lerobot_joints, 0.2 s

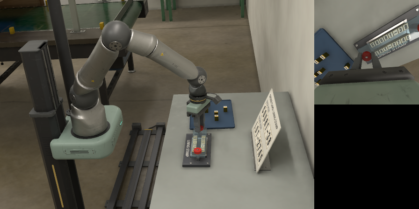R joints 43 37 52 115 -40 48 59, 497 -13 59, 0 0 -100, -44 -90 0, 27. Torso joints 465. Base. Camera 596 -1551 977, -15 87 -46, 99 12 -9
{"j1.pos": 42.6, "j2.pos": 37.2, "j3.pos": 52.0, "j4.pos": 115.1, "j5.pos": -40.3, "j6.pos": 47.6, "j7.pos": 58.5, "grip.pos": 25, "t1.pos": 464.8, "forward.pos": 0.0, "left.pos": 0.0, "turn_left.pos": 0.0}

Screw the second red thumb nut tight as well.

{"j1.pos": 40.9, "j2.pos": 35.8, "j3.pos": 49.7, "j4.pos": 115.1, "j5.pos": -37.9, "j6.pos": 46.6, "j7.pos": 67.7, "grip.pos": 0, "t1.pos": 464.6, "forward.pos": 0.0, "left.pos": 0.2, "turn_left.pos": 0.0}
